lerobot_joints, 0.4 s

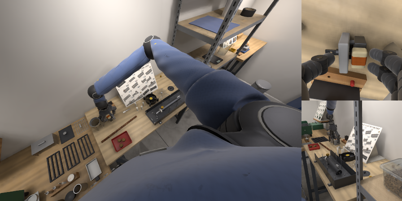R joints 82 7 -115 100 -60 -23 65, 652 143 904, 19 9 -98, -42 91 0, 64, tips 0 -44 176, 15 42 178, -15 43 178. Torso joints 922. Base. Head -24 55. Camera 125 -32 1727, 52 -23 -82, -41 -91 0
{"j1.pos": 82.4, "j2.pos": 7.2, "j3.pos": -115.2, "j4.pos": 99.7, "j5.pos": -60.3, "j6.pos": -23.1, "j7.pos": 64.9, "grip.pos": 42, "thumb_x.pos": 0.0, "thumb_y.pos": -43.8, "thumb_z.pos": 176.4, "index_x.pos": 15.2, "index_y.pos": 42.4, "index_z.pos": 177.8, "middle_x.pos": -15.2, "middle_y.pos": 42.8, "middle_z.pos": 178.4, "t1.pos": 922.2, "forward.pos": 0.0, "left.pos": 0.0, "turn_left.pos": 0.0, "pan.pos": -23.9, "tilt.pos": 54.8}

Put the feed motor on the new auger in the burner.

{"j1.pos": 82.2, "j2.pos": 7.3, "j3.pos": -115.3, "j4.pos": 99.5, "j5.pos": -60.2, "j6.pos": -23.2, "j7.pos": 64.7, "grip.pos": 37, "thumb_x.pos": 0.0, "thumb_y.pos": -39.3, "thumb_z.pos": 176.4, "index_x.pos": 15.2, "index_y.pos": 37.9, "index_z.pos": 177.8, "middle_x.pos": -15.2, "middle_y.pos": 37.8, "middle_z.pos": 177.4, "t1.pos": 922.1, "forward.pos": 0.0, "left.pos": -0.1, "turn_left.pos": 0.0, "pan.pos": -23.9, "tilt.pos": 54.8}
